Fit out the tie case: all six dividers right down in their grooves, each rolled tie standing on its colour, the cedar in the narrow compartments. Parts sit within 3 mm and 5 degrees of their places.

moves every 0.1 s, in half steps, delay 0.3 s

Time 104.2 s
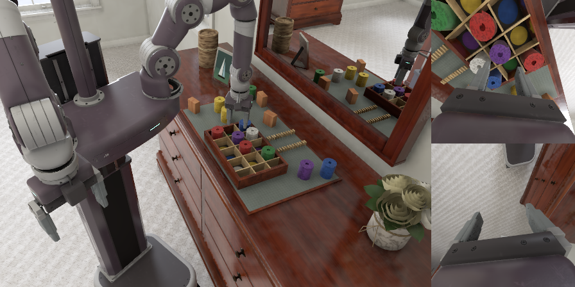C541 R435634343499600501565500576094e405533388 L523693500500600500404500529055e513567497

L474510603503478501500
L479520575503484501511
L487528545504490502500
L494530519
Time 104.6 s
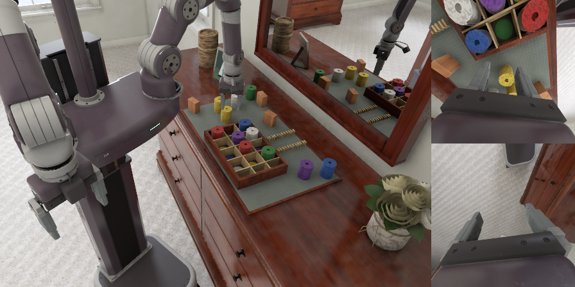C541 R435634344499600501565500576094e405533389 L518693527500600498401501511055e503569514

L499520506
hold
hold
hold
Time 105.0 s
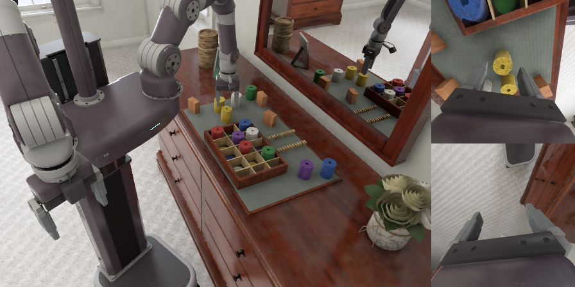C541 R434634344499600501565500576094e405533389 L515698537500600499400500503066e501575521

hold
L499516498
L500532500
L500538500
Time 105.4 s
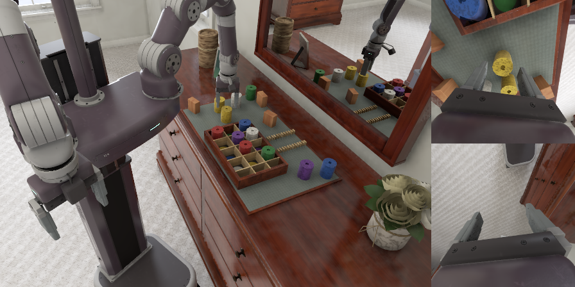C541 R435634344499600501565500576094e405533389 L515699538500600499400500503066e501576522

L500532500
L498520497
hold
hold
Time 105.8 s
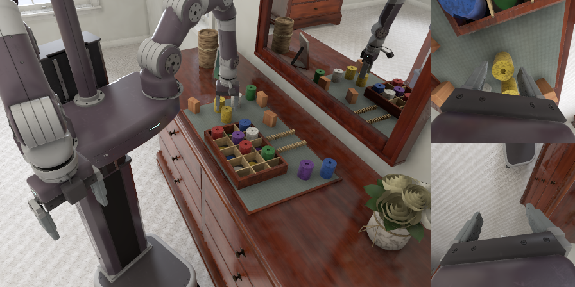C541 R435634344499600501565500576094e405533389 L516705538500600499400500503066e503581523

L499496498500500500478
hold
hold
hold
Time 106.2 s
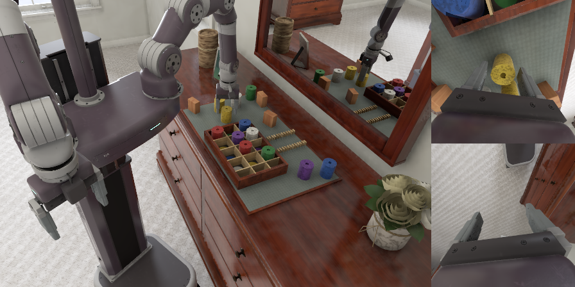C541 R435634344499600501565500576094e405533388 L515707538500600499400500503066e503583524

hold
L497498499502500499490
hold
hold
hold
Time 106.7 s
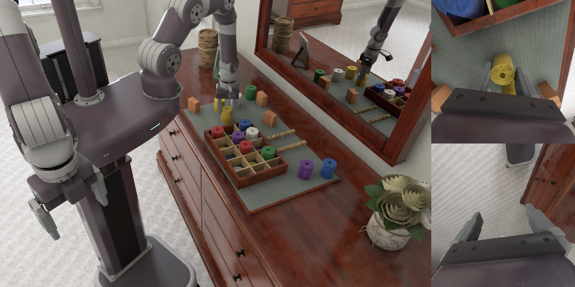C541 R435634344499600501565500576094e405533389 L516707538500600499400500503051e503583524

L499482498
L499462498
L499428498501500502500
L499404491
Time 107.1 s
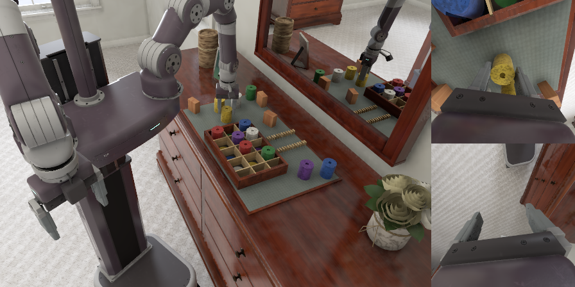C541 R435634344499600501565500576094e405533389 L515707538500600500400500503051e503583524

L509408460501506502500
L523430424499510503500
L534462394498514501500
L538486379497514499500
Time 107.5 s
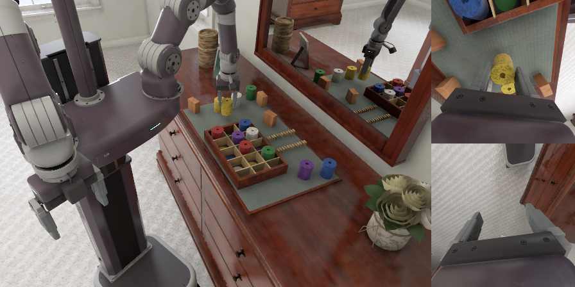C541 R435634344499600501565500576094e405533388 L516694538500600501400500503051e500571519

L540500371499516498500
L538500372499516498500
L537500370496516498500
L536498369496516498500
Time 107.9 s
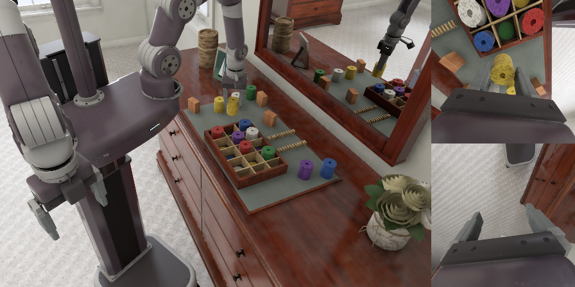C541 R434634344499600501565500576094e405533389 L521685519499600501401499512051e504562505

L536500369497516499500
L535500371497516499500
L532502381497514499500
L529504395497514499500
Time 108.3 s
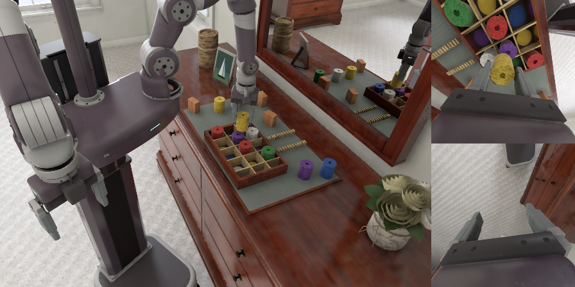C541 R435634344499600501565500576094e405533389 L529685493500600501403499523051e511561487

L519510426
L510516459497504499500
L503512483
hold
